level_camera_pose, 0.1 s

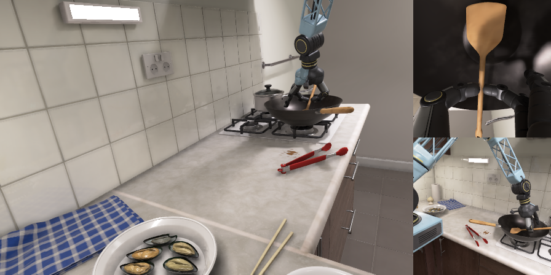R 437 268 1172, 14 92 36, -86 -6 51, 4, tips 0 -16 157, 30 97 176, 0 11 160, -30 96 176. Camera 390, -4 31 95, 99 12 0
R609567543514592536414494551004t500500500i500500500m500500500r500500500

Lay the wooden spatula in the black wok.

R609568543514592536414493551000t500504498m500494497
